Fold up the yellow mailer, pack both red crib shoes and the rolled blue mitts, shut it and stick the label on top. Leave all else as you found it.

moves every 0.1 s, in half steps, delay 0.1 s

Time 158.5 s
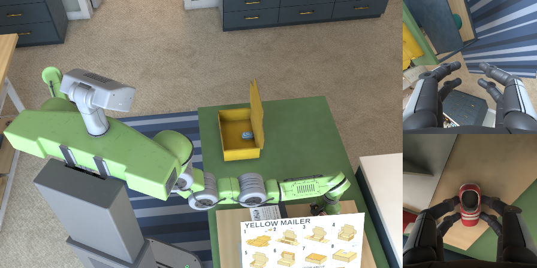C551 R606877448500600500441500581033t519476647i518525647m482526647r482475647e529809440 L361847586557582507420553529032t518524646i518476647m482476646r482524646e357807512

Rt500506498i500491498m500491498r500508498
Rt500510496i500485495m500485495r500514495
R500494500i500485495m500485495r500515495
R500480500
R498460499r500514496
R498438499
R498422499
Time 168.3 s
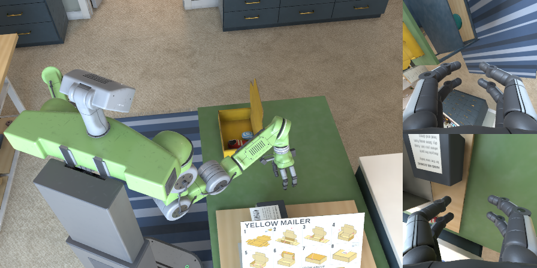C551 R571852477515595472481530593068t519458647i518541647m482542646r482458646e497809453 L361847586557582507420553529032t518524646i518476647m482476646r482524646e357807512

R584502439508568473500
R584504442511570470500
R586504443512572469500
R586504443512574466500
R586506443513576464500
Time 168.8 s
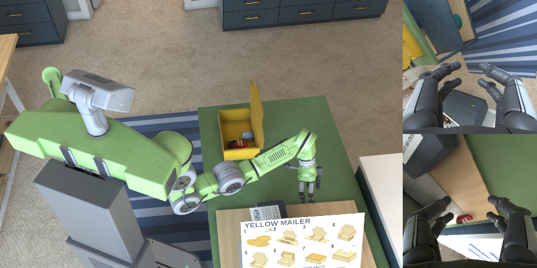C551 R594853460519593469549518585068t519458647i518541647m482542646r482458646e510807451 L361847586557582507420553529032t518524646i518476647m482476646r482524646e357807512

R586506443516576464500
R586506446516574464500
R586506446517574462500
R586506446517574462500
R566504458514556470500
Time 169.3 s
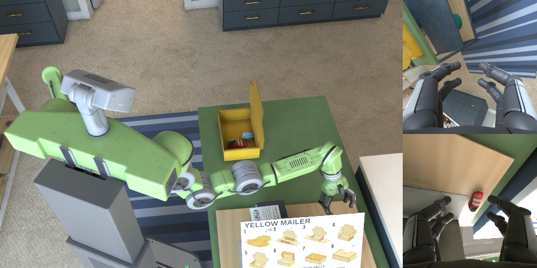C551 R620854443526590465595482525068t519458647i518541647m482542646r482458646e529801447 L361847586557582507420553529032t518524646i518476647m482476646r482524646e357807512

R531500481508526483500
R505500497
hold
hold
hold
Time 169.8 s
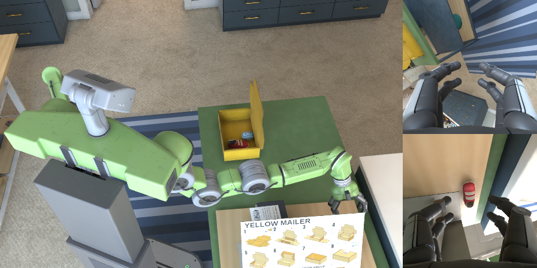C551 R624854441528590465596475513068t519458647i518541647m482542646r482458646e531800446 L361847586557582507420553529032t518524646i518476647m482476646r482524646e357807512

hold
R499502502
R497502500
hold
hold
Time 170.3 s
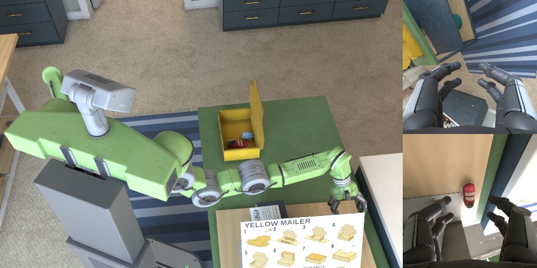C551 R624854441528589465596475513068t519458647i518541647m482542646r482458646e531800446 L361847586557582507420553529032t518524646i518476647m482476646r482524646e357807512

hold
R510530477e509492492
R521560458
R522572456500498500500
R521568463
R518558474
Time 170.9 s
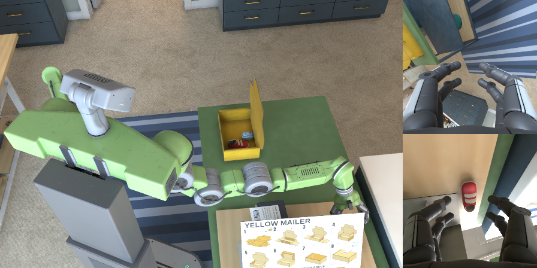C551 R628864435528590465596475514068t519458647i518541647m482542646r482458646e534800444 L361847586557582507420553529032t518524646i518476647m482476646r482524646e357807512

R513544480
R506526489
hold
hold
hold
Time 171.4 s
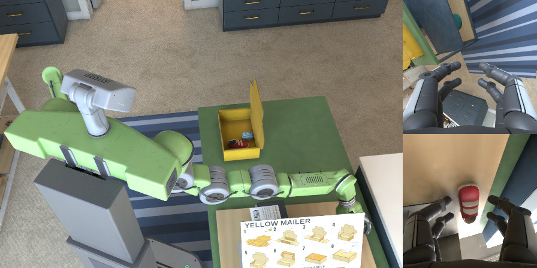C551 R631874430528589465596475514068t519458647i518541647m482542646r482458646e538801442 L361847586557582507420553529032t518524646i518476647m482476646r482524646e357807512

hold
hold
hold
R501500498
hold
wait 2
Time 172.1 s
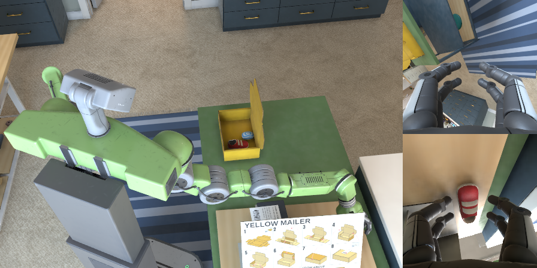C551 R631874430529589466596475514068t519458647i518541647m482542646r482458646e539801442 L361847586557582507420553529032t518524646i518476647m482476646r482524646e357807512

Rt500505500i500495500m500495500r500505500
hold
Rt500505500i500495500m500495500r500505500
Rt500505500i500495500m500495500r500505500
Rt500505500i500495500m500495500r500505500
Rt500505500i500495500m500495500r500505500
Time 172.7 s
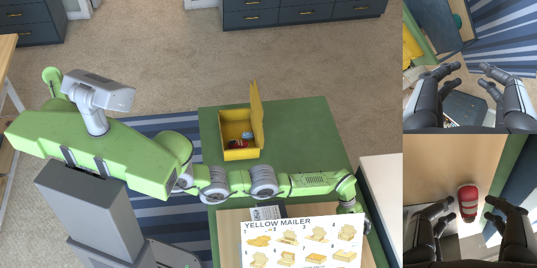C551 R631874430529589466596475514053t519466647i518535647m482535647r482465646e539801442 L361847586557582507420553529032t518524646i518476647m482476646r482524646e357807512

Rt500505500i500495500m500495500r500505500
Rt500505500i500495500m500495500r500505500
Rt500505500i500495500m500495500r500505500
Rt500505500i500495500m500495500r500505500
Rt500505500i500495500m500495500r500505500
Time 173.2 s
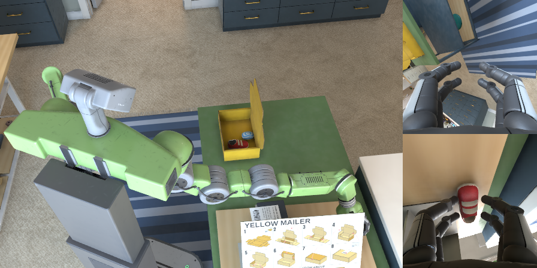C551 R631874430529589466596475514040t519472647i518528647m482529647r482471646e539801442 L361847586557582507420553529032t518524646i518476647m482476646r482524646e357807512

Rt500505500i500495500m500495500r500505500
Rt500505500i500495500m500495500r500504500
Rt500505500i500495500m500495500r500504500
Rt500505500i500495500m500495500r500504500
Rt500505500i500495500m500495500r500504500
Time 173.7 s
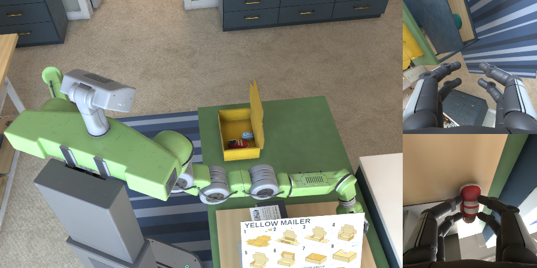C551 R631874430529589466596475514026t519480647i518521647m482522647r482478646e539801442 L361847586557582507420553529032t518524646i518476647m482476646r482524646e357807512

Rt500501500i500495500m500495500r500504500
Ri500500499m500499500r500504501
Ri500500499r500504500
Rt500502499i500498499m500499499r500501500
Rt500506498i500491498m500491497r500505498
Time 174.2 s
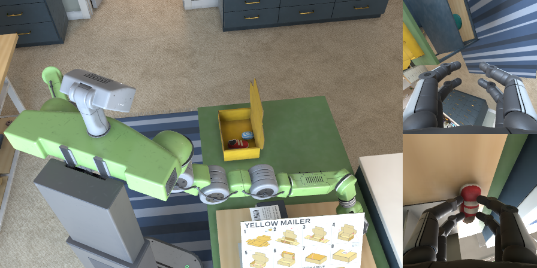C551 R631874430529589466596475514024t519481647i518520647m482520647r482483647e539801442 L361847586557582507420553529032t518524646i518476647m482476646r482524646e357807512

Rt500508498i500488497m500489497r500508497
R498494499t500507498i500490497
R498480499m500492498r500508497e493506499
R498460499r500509497e490506500
R498438499t500503499i500495499m500495498r500505498e493494499
R500422497t500504499i500495499m500495498r500504499e496480502
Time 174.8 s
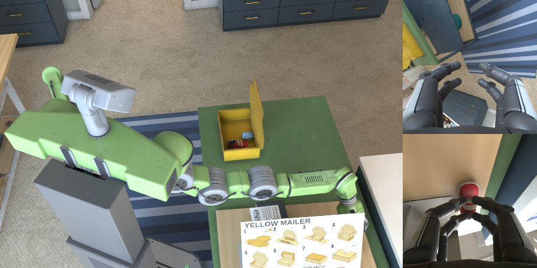C551 R631867430529589466596475514006t519488645i518510644m482510644r482490644e537802442 L361847586557582507420553529032t518524646i518476647m482476646r482524646e357807512

R497422498t500501502i500502503m500500502r500498503e497470500 Le500496503
R498440499t500500502i500501503r500498503
R498472499t500501502i500501503m500501503r500499503
Rt500504501i500497501m500498501r500503501
Rt500505500i500495500m500496500r500504500
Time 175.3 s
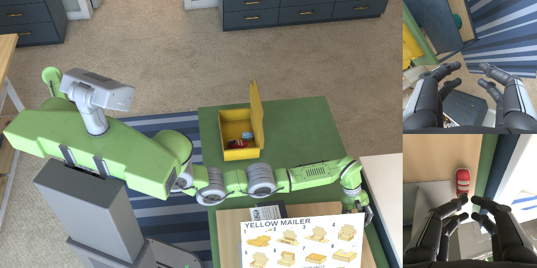C551 R631853430529589466596475514004t519490646i518510646m482510646r482490646e536798442 L361847586557582507420553529032t518524646i518476647m482476646r482524646e357807512

Rt500497500i500502500m500502500r500498500
R498498499503500502500t500490500i500509500m500509500r500491500
R496494499503502505500t500485500i500515500m500515500r500485500
R496492499505502507500t500483500i500518500m500518500r500482500
R497494500505502507500t500482500i500519500m500519500r500481500
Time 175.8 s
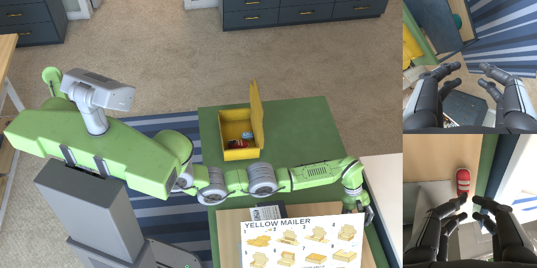C551 R631852430527590467596477513015t519484647i518515647m482515646r482485647e537796442 L361847586557582507420553529032t518524646i518476647m482476646r482524646e357807512

R498492499505502507500t500482500i500519500m500519500r500481500
R496494499505502507500t500486500i500515500m500515500r500485500
R496492499505502507500
R497494500505502507500e514480496
R498492499505502507500
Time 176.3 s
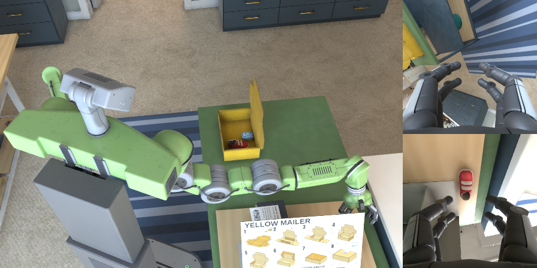C551 R630850430519594471598483510064t519460647i518539647m482540647r482460647e541790441 L361847586557582507420553529032t518524646i518476647m482476646r482524646e357807512

R497494498505502507500
R497494498
R497500500502500501500
hold
R498500499
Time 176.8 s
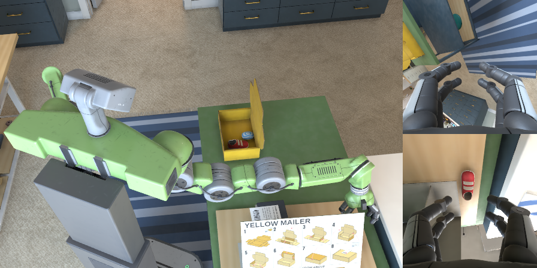C551 R630849431516595473599486509065t519459647i518540647m482540647r482459647e543787440 L361847586557582507420553529032t518524646i518476647m482476646r482524646e357807512

hold
hold
R498504499e500510500 L498506499
R498516499e500522500 L498518499
R497532498e500530500 L498534499
R498544499e500538500 L497546500e500532500
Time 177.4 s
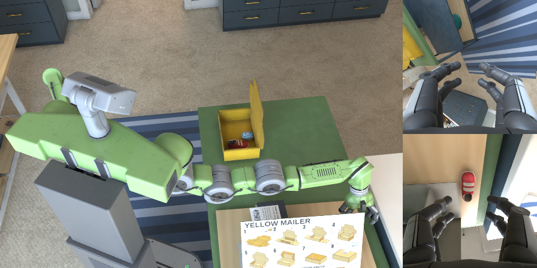C551 R630853430516595473599486509065t519459647i518540647m482540647r482459647e543792440 L361851586557582507420553529032t518524646i518476647m482476646r482524646e357811512

R498552499e502548501 L497554500e499542502
R498552499e502548501 L498554499e499546502
R498542499e500540500 L498546499e499540502
R497530500e500526500 L498532499e500526503
L497514500
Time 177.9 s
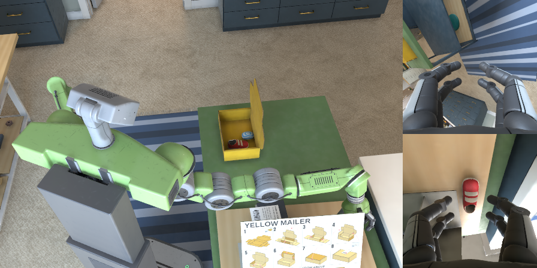C551 R630865431516595473599486509065t519459647i518540647m482540647r482459647e543804440 L361863586557582507420553529032t518524646i518476647m482476646r482524646e357823512

R498502499
L497504498
R497502498
hold
R498504499
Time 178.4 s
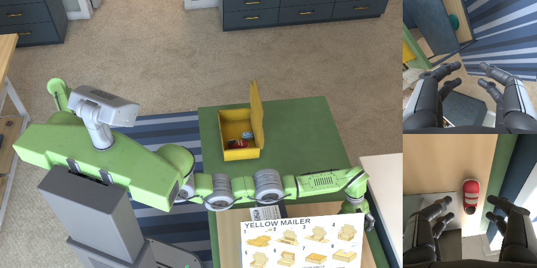C551 R630865430516595473599486509065t519459647i518540647m482540647r482459647e543805440 L361864586557582507420553529032t518524646i518476647m482476646r482524646e357823512

R502520494500502500500
R506536489500504500500
R507542488
R507540488501502498500
R505530491
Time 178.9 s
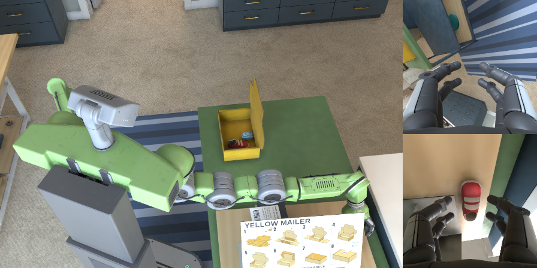C551 R631873428515595473599487507065t519459647i518540647m482540647r482459647e545805439 L361864586557582507420553529032t518524646i518476647m482476646r482524646e357823512

R502520494
R500510497
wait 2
Rt500499500
Rt500503500i500497500m500497500r500503500
Rt500505500i500495500m500495500r500505500
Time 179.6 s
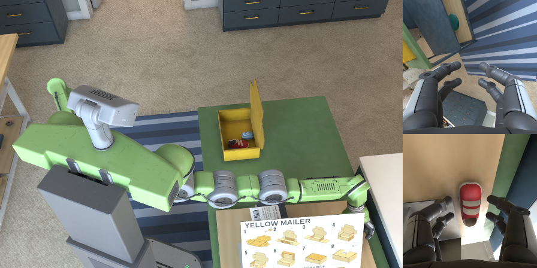C551 R632876428515595473599486507065t519459647i518540647m482540647r482459647e547804439 L361864586557582507420553529032t518524646i518476647m482476646r482524646e357823512

hold
Rt500505500i500495500m500495500r500505500
Rt500505500i500495500m500495500r500505500
Rt500505500i500495500m500495500r500505500
Rt500505500i500494500m500495500r500505500
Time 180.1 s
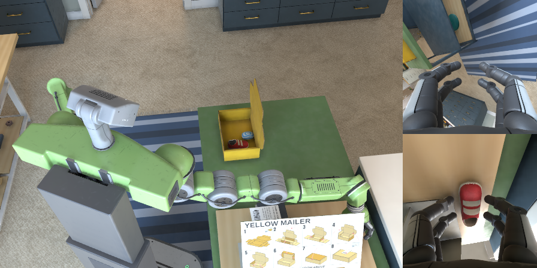C551 R632876428515595473599486507055t519464647i518534647m482534647r482465647e547804439 L361864586557582507420553529032t518524646i518476647m482476646r482524646e357823512

Rt500505500i500494500m500495500r500505500
Rt500505500i500494500m500495500r500506500
Rt500505500i500494500m500495500r500506500
Rt500505500i500494500m500495500r500506500
Rt500505500i500499500m500495500r500506500
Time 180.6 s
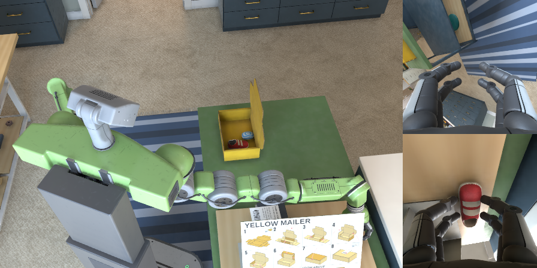C551 R632876427515595473599486507039t519471647i518526647m482526647r482474647e546805439 L361864586557582507420553529032t518524646i518476647m482476646r482524646e357823512

R498502499t500505500m500495500r500506500
Rt500501500m500495500r500502500
Rt500502499i500495499m500497499r500503499
Rt500507498i500488497m500491497r500510497
Rt500511496i500482494m500485494r500516494
Rt500513496i500481493m500483494r500518493
R498500499i500482494
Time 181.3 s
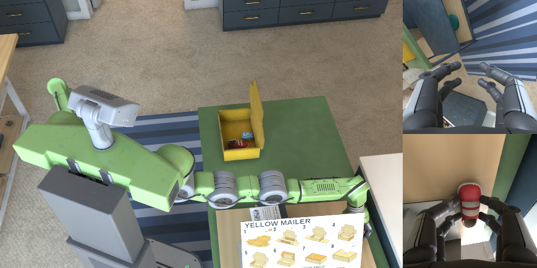C551 R632876427515595473599486507032t519476646i518524646m482522646r482478646e546805439 L361864586557582507420553529032t518524646i518476647m482476646r482524646e357823512

R498492499r500517494
R500480500e497498500
R499464507e496500505
R496454515e498494509
R497446520e501482511
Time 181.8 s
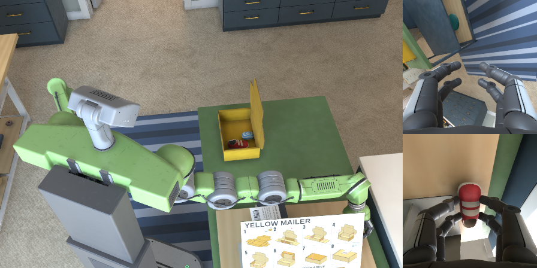C551 R632869429515595473599486507032t519476646i518524646m482522646r482479646e545805439 L361864586557582507420553529032t518524646i518476647m482476646r482524646e357823512

R497440523e504476514
R497440523e504470514
R497444520
R497464513
hold
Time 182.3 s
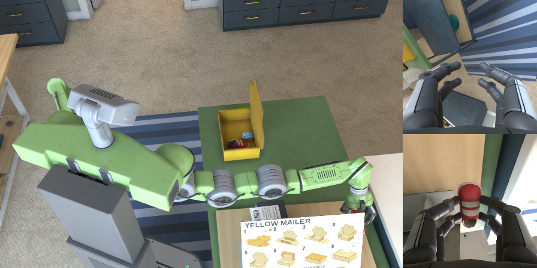C551 R632855435516595473599486507032t519476646i518524646m482522646r482479646e545801442 L361864586557582507420553529032t518524646i518476647m482476646r482524646e357823512

hold
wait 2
R497500498
hold
R496500499
R496500499
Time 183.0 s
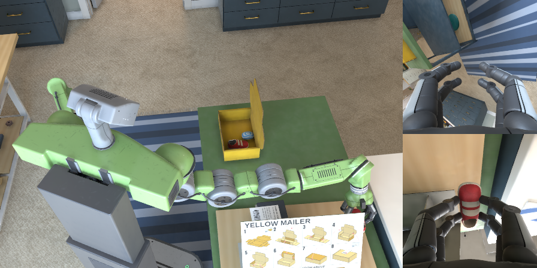C551 R632855435515595473599486507032t519476646i518524646m482522646r482479646e546800442 L361864586557582507420553529032t518524646i518476647m482476646r482524646e357823512

hold
hold
R465504528505488504500
R430508559507476508500
R414510570507472508500
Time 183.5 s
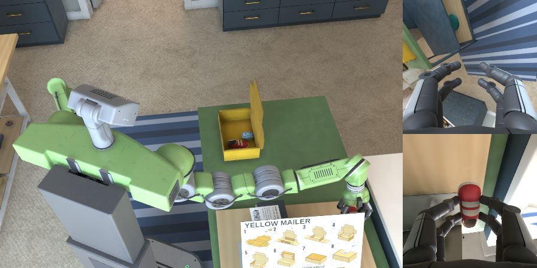C551 R625856441515596477598488515032t519476646i518524646m482522646r482479646e539807444 L361864586557582507420553529032t518524646i518476647m482476646r482524646e357823512

R414508573507472508500
R414512573507470508500
R417514572507470508500
R418514571507470508500
R418512571507470508500
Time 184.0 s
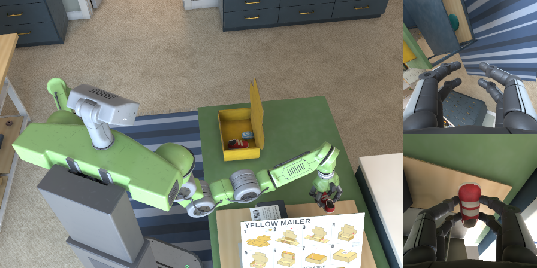C551 R602859461515598487591492541032t519476646i518524646m482522646r482479646e521818449 L361864586557582507420553529032t518524646i518476647m482476646r482524646e357823512

R417512572508470506500
R417512572508470506500
R417512572508470506500e449518510
R418514571509470505500
R418514571508470503500
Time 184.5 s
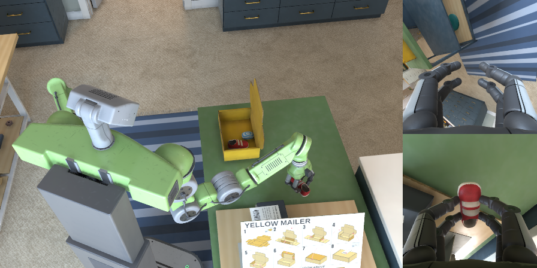C551 R582861479514599496578491562032t519476646i518524646m482522646r482479646e508823451 L361864586557582507420553529032t518524646i518476647m482476646r482524646e357823512

R424512567508472503500
R452508541505482504500
R482504514
R499502502502498501500
R501504498
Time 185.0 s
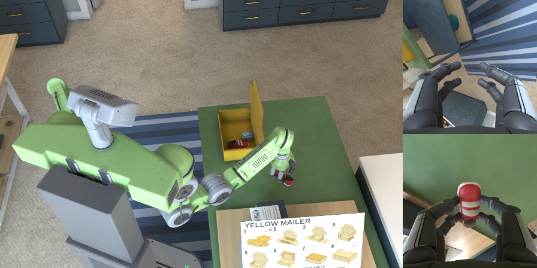C551 R569863491513599502567490574032t519476646i518524646m482522646r482479646e499826452 L361864586557582507420553529032t518524646i518476647m482476646r482524646e357823512

hold
hold
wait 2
R501502498
hold
hold
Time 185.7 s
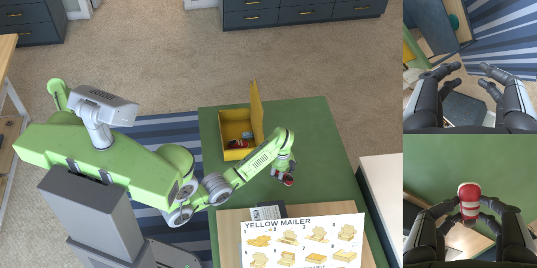C551 R570863491512599503567490574032t519476646i518524646m482522646r482479646e499826452 L361864586557582507420553529032t518524646i518476647m482476646r482524646e357823512

hold
R500498497 L500498500
R500486497e503482502 L500486500e500478503
R500470500e503466502 L500468497e499462502
R501456498e503454502 L500454497e499452502
R500454497e503450502 L500454497e500450503
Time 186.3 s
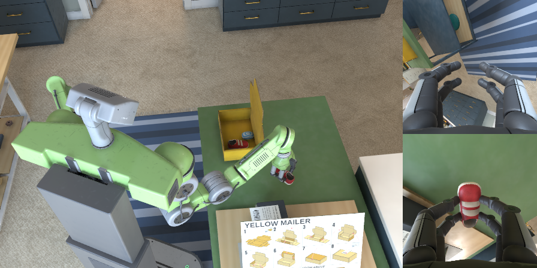C551 R570859491512599503567490574032t519476646i518524646m482522646r482479646e499823452 L361860586557582507420553529032t518524646i518476647m482476646r482524646e357820512

R500456497e502450501 L500456497e500450503
R498458499e502450501 L500458497e500450503
R498460499e502452501 L500458500e500450503
R498464499e502454501 L500464500e500454503
R500476497e500462500 L498476499e499464502
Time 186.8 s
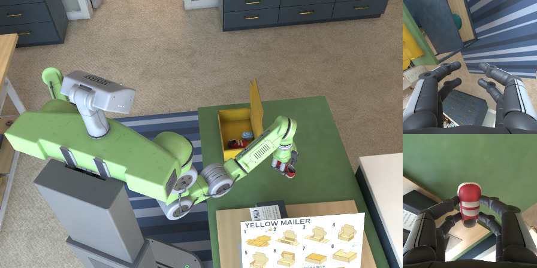C551 R570846491512599503567490574032t519476646i518524646m482522646r482479646e499811452 L361847586557582507420553529032t518524646i518476647m482476646r482524646e357807512

Re502480501 L500490497e500478500
R500500497 Le499490502
hold
hold
hold
